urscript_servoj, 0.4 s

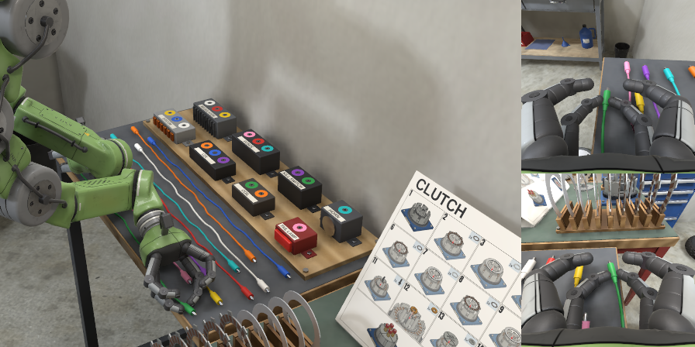R joints -28 -47 60 55 -7 -133 -98, 270 -324 26, -2 -91 -40, -100 2 0, 36, tips 18 -26 131, 18 26 130, -18 19 146, -18 -3 142. L joints -38 -46 77 31 7 -141 -81, 268 272 27, -3 91 -41, 100 3 -1, 36, tips 18 26 131, 18 -26 130, -18 -14 146, -18 7 143. Torso joints 781. Base. Camera -161 -1246 904, 45 72 -52, 85 -53 1
servoj([-0.4870, -0.8122, 1.0396, 0.9583, -0.1182, -2.3222, -1.7067]) # right
rq_move(182) # right
set_thumb([0.018, -0.026, 0.131]) # right
set_index([0.018, 0.026, 0.130]) # right
set_middle([-0.018, 0.019, 0.146]) # right
set_ring([-0.018, -0.003, 0.142]) # right
servoj([-0.6715, -0.8043, 1.3482, 0.5360, 0.1209, -2.4551, -1.4180]) # left
rq_move(181) # left
set_thumb([0.018, 0.026, 0.131]) # left
set_index([0.018, -0.026, 0.130]) # left
set_middle([-0.018, -0.014, 0.146]) # left
set_ring([-0.018, 0.007, 0.143]) # left
set_torso([0.781])
set_base([0.000, 0.000, 0.0000])

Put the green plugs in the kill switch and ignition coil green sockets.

servoj([-0.4869, -0.8166, 1.0481, 0.9651, -0.1123, -2.3290, -1.7108]) # right
set_thumb([0.018, -0.026, 0.130]) # right
set_index([0.018, 0.026, 0.131]) # right
set_middle([-0.018, 0.001, 0.139]) # right
set_ring([-0.018, 0.010, 0.134]) # right
servoj([-0.6715, -0.8142, 1.3589, 0.5421, 0.1250, -2.4585, -1.4200]) # left
set_middle([-0.018, 0.003, 0.138]) # left
set_ring([-0.018, -0.008, 0.135]) # left
set_base([0.000, 0.000, -0.0001])
